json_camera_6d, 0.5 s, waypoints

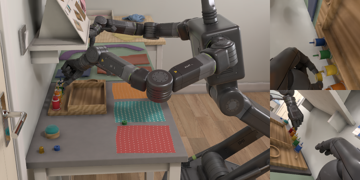R -258 -199 1999, -22 96 -18, -32 -25 -92, 96, tips 15 -12 123, 21 106 124, 4 106 125, -13 107 122, -28 104 102. L -302 -29 1672, -67 74 7, 30 35 -89, 7, tips 15 -31 124, 16 -62 125, 7 -44 67, -10 -42 59, -21 -40 54. Base. Camera 1478, 0 -93 -38
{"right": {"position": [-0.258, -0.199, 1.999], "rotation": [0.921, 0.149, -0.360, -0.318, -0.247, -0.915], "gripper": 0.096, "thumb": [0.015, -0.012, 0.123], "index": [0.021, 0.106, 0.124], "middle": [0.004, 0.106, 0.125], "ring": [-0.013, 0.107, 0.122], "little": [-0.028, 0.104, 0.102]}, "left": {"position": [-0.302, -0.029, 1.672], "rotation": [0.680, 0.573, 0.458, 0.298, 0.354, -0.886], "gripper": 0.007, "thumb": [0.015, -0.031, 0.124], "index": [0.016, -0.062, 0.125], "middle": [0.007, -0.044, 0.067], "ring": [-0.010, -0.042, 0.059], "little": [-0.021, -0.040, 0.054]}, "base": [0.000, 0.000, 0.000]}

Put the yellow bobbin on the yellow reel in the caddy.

{"right": {"position": [-0.258, -0.199, 1.999], "rotation": [0.921, 0.149, -0.360, -0.318, -0.246, -0.916], "gripper": 0.096, "thumb": [0.015, -0.012, 0.123], "index": [0.021, 0.106, 0.124], "middle": [0.004, 0.106, 0.125], "ring": [-0.013, 0.107, 0.122], "little": [-0.028, 0.104, 0.102]}, "left": {"position": [-0.334, -0.034, 1.689], "rotation": [0.677, 0.575, 0.459, 0.297, 0.356, -0.886], "gripper": 0.000, "thumb": [0.015, -0.037, 0.123], "index": [0.016, -0.056, 0.123], "middle": [0.007, -0.045, 0.064], "ring": [-0.010, -0.043, 0.057], "little": [-0.021, -0.041, 0.052]}, "base": [0.000, 0.000, 0.000]}
